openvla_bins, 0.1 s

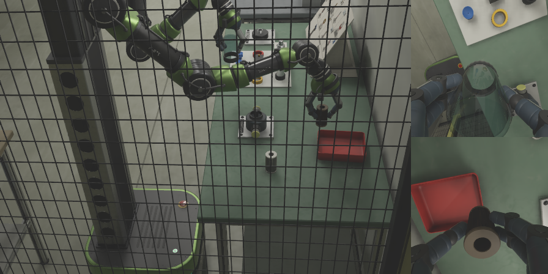R 389 -78 1794, 6 78 62, -96 -12 24, 29, tips 0 -23 145, 12 21 146, -12 24 146. L 94 -337 2037, 6 78 62, 85 28 -44, 47, tips 0 34 144, 12 -31 146, -12 -30 146. Base. Camera 1222, -6 -78 -62

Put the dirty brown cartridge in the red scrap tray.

134 138 132 129 128 127 28 128 128 128 128 128 128 128 128 128 128 128 128 128 128 128 65 128 128 128 128 128 128 128 128 128 128 128 128
